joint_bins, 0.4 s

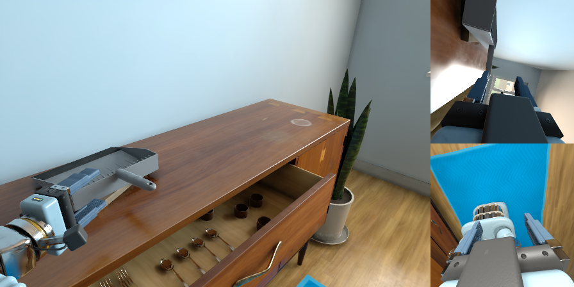R joints -59 13 -46 69 -11 107 10, 424 -202 840, 0 0 -100, 0 -100 0, 94. L joints 15 -47 -71 72 44 79 11, -82 652 900, 90 43 -1, -2 7 100, 59. Torso joints 165. Camera -256 172 1220, 66 62 -43, 70 -72 3

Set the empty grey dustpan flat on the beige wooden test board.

done
